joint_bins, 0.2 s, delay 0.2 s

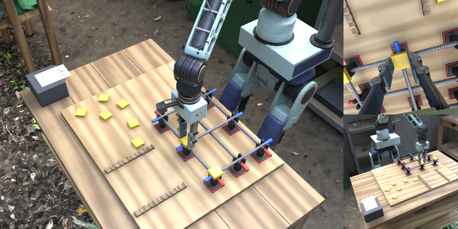R joints -8 40 13 92 -11 49 26, 544 163 950, 0 0 -100, -1 -100 0, 33. Torso joints 406. Base. Camera 1027 765 1893, -39 -55 -73, -82 57 0

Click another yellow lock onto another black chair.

128 128 128 128 128 128 128 93 128 128 128 128
